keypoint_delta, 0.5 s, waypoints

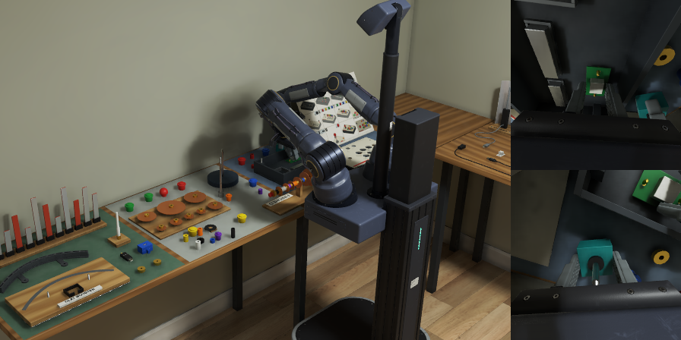R 131 1333 3018, 0 100 0, -35 0 -94, 49. L 170 1332 2893, 29 92 28, -69 0 72, 30. Base. Camera 1372, 0 44 90, 100 0 0

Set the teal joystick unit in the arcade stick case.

R497430431507500492492500510 L471454409462505503497505501
